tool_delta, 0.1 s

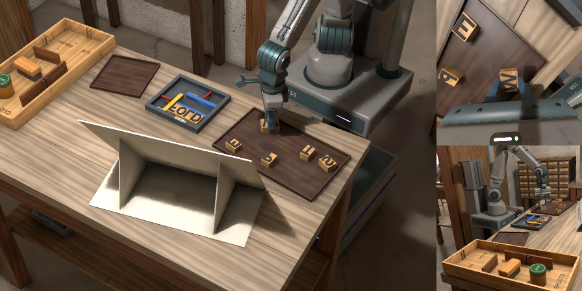R 126 1186 1268, 0 100 0, -8 0 100, 37. Camera 1224, -1 71 70, 100 2 0

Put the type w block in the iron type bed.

R507503472500500502463
